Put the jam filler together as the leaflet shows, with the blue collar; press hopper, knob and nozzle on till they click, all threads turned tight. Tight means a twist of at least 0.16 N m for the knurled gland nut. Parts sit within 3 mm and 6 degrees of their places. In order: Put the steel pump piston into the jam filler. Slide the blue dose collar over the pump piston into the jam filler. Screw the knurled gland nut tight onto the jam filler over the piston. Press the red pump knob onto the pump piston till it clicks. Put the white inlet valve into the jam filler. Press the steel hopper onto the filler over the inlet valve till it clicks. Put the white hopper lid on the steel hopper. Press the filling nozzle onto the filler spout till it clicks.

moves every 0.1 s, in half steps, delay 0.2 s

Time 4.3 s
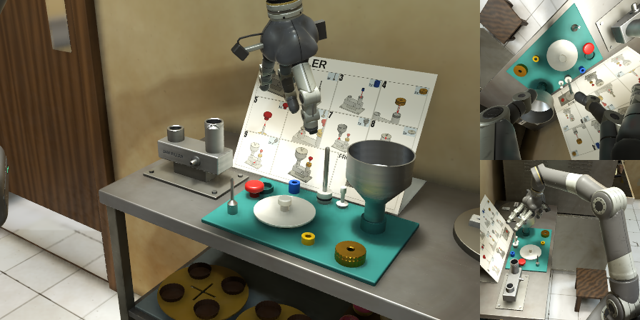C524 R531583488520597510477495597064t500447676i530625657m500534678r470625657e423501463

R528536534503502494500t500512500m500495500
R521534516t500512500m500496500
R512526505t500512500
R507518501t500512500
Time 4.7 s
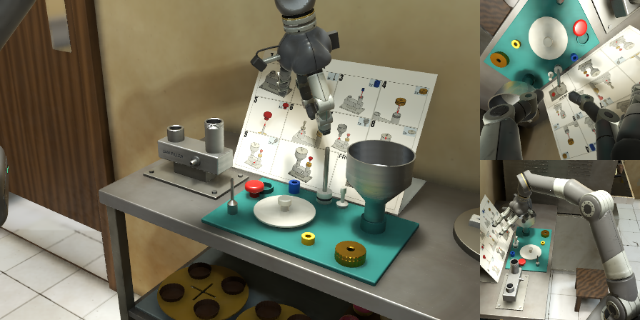C524 R539590499523597511479494598042t500460676i530625657m500526678r470625657e430507467

R503508500t500503499i500499501m500494498r500499501
Rt500509497i500494505m500483494r500494505
Rt500502500i500500501m500499500r500500501
Rt500508498i500497502m500494498r500497502
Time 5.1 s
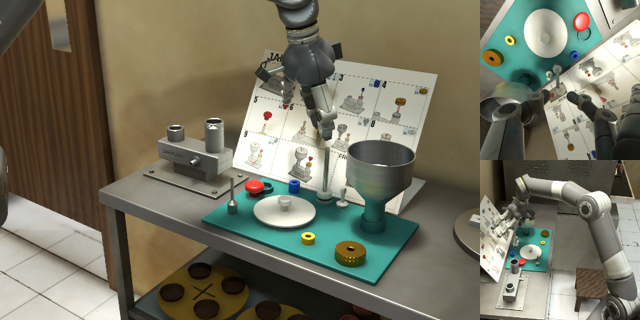C524 R541594500524596512479494597026t500471676i530624657m500520677r470624657e431507467

Rt500501501i500503497m500510503r500503497
Rt500500501
R500502500
R503512500
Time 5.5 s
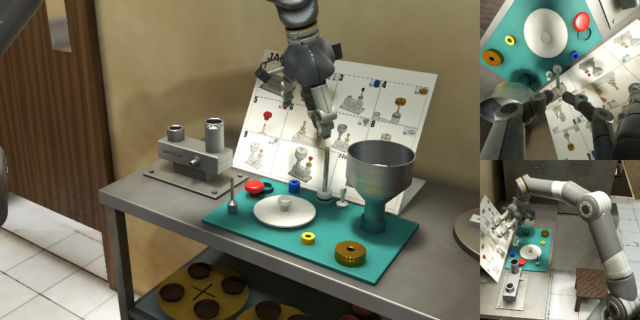C524 R541594500524596512479494597019t500476675i530622658m500518677r470622658e431507467

R506524500
R508528500
R507526501
R504518501
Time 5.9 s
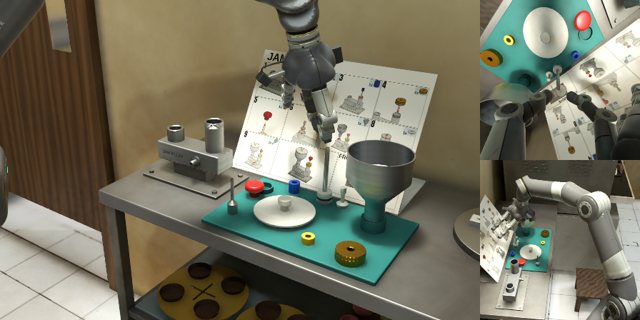C524 R542597499524596512479494597025t500475676i530624657m500523678r470624657e433509467

R503510500
R503504500
hold
R500502500
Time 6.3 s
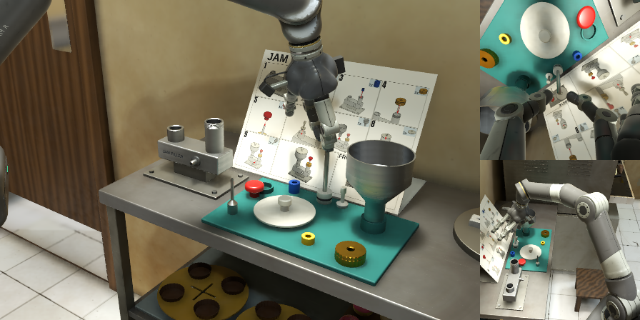C524 R543601500524596512479494597025t500475676i530624657m500523678r470624657e434510467

hold
hold
hold
R503516500500500497500t500505500m500496500
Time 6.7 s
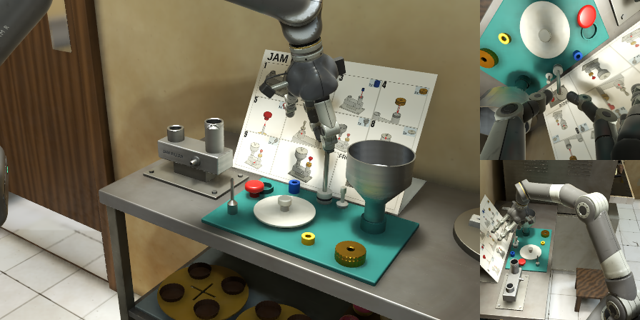C524 R543601500524596512479494597025t500475676i530624657m500523678r470624657e434510467

R507534501
R509532502m500495500
R506520503500500500500t500505500m500496500
Rm500496500
